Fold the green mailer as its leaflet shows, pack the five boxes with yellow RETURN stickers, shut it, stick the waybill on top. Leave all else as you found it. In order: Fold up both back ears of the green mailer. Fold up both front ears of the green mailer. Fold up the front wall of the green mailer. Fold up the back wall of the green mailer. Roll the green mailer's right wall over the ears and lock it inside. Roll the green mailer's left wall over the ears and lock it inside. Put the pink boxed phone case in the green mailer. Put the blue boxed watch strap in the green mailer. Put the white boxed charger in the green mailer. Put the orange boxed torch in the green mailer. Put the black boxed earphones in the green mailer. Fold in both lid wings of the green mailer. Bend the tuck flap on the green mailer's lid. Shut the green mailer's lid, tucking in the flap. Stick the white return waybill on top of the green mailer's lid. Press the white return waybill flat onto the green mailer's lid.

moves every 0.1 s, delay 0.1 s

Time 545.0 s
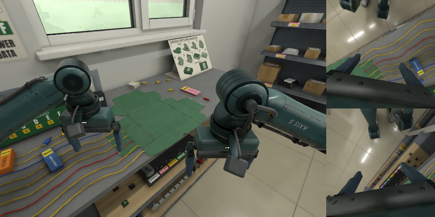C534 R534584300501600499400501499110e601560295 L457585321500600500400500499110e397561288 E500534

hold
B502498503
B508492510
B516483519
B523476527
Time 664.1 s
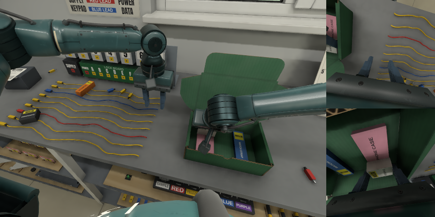C543 R542604334512586550403500523061e599525283 L495587346500600500403500524044e426524319 E515543

hold
hold
hold
R500501500500500500514 L491501506502500499507
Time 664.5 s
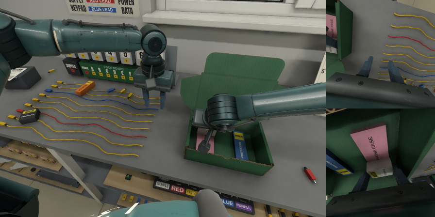C543 R542604334512586550403500523061e599525283 L495587346500600500403500524044e426524319 E515543

R500500499499500500509 L481503512505501499500
R500493499498500501500 L471505519506502498500
R500483499 L465505523507502498500
R500471500 L458506527507502498500e467505485
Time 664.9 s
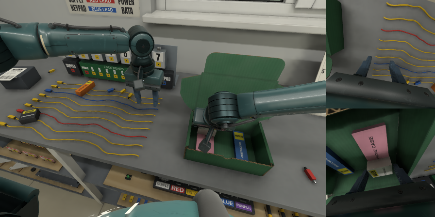C543 R542603334511586549403500523070e599524283 L487588352502600506403500525051e420525317 E515543

R502463499 L453507529508502498500e467506483
R517465496 L452507530508501498500e468509482
R534473492 L451507529507501498500e470509481
R546484490 L452506529507502498500e474509482
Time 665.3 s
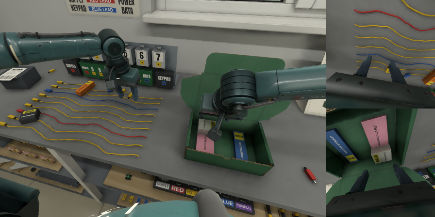C543 R547589333511586549403500523070e603517278 L467591363505598517404500527051e406529310 E515543

R552493488 L451507529507502498500e478507483
R553498488 L452507529507501498500
R554499489500500499500 L451506530507501498500
R555499489 L451506530507502498500
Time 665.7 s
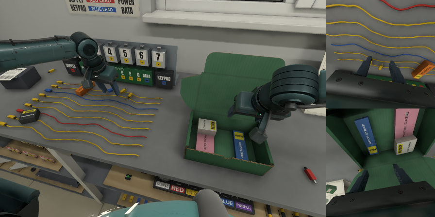C543 R568585328511587549403499523070e619516262 L446593375508596526405500530051e396531303 E515543

R554499489e526508455 L451507529507502498500
R554499488 L452507529508501498500
R554498489 L452506530508501497500
R550499489 L456506528508502497500
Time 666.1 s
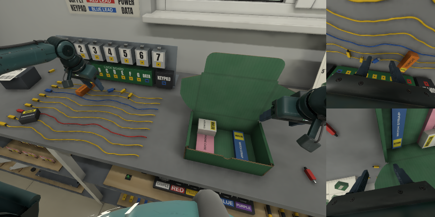C543 R590585323511586549403499523070e631520243 L425597388512593536405500532051e392536299 E515543

R545500490 L459505525507502498500
R537500492 L467505521507501498500
R529501494 L474504517506501498500e502504503
R521502495 L481505512504501499500e503502504
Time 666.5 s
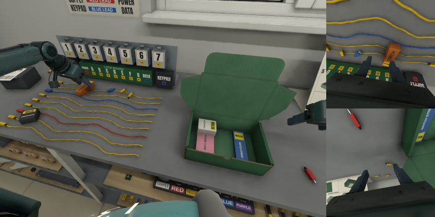C543 R607585320511586549403499523070e636527228 L409599397516588544406500534051e392539299 E515543

R515503496 L487504508502500500500
R508502498 L494503505
hold
hold
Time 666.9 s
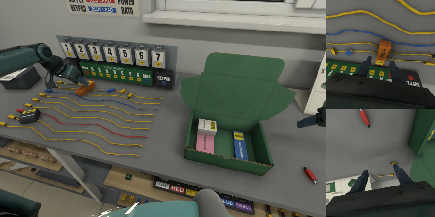C543 R613586319511586549403499523070e637529223 L404600400517587547406500535051e393540300 E515543

R500500500
L500501500500500500496
L499505501
L499510503500499499500
L500513505
